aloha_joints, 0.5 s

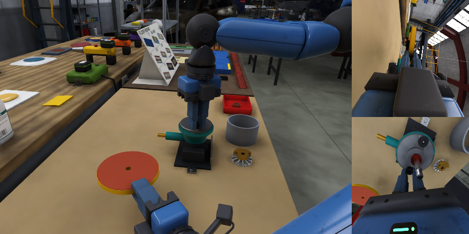R joints -25 17 78 0 -95 -112, 498 -17 123, 0 0 -100, -68 -74 -1, 16. L joints 29 9 39 107 -72 -45, 523 230 95, 80 -59 0, 0 0 100, 10. Torso joints 845. Base. Camera 336 523 416, 34 -83 -44, -92 -39 1
[0.508, 0.153, 0.678, 1.870, -1.262, -0.787, 0.11, -0.443, 0.297, 1.369, 0.001, -1.660, -1.953, 0.18, 0.845, 0.000, 0.000, 0.000]

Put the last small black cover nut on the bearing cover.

[0.509, 0.155, 0.673, 1.873, -1.264, -0.789, 0.00, -0.446, 0.307, 1.350, -0.001, -1.653, -1.547, 0.00, 0.845, 0.000, 0.000, 0.000]
